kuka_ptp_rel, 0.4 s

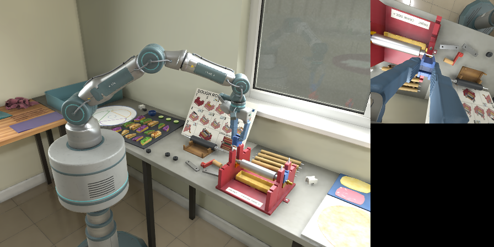R joints 126 50 61 1 69 -53, -380 -572 217, 1 0 -100, 96 30 1, 27. Torso joints 214. Base. Camera -1242 237 838, 76 -48 -43, -53 -85 0

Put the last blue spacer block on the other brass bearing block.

PTP_REL {A1 0.11, A2 0.73, A3 -0.14, A4 -0.04, A5 -0.55, A6 0.32}
GRIP(16.9)
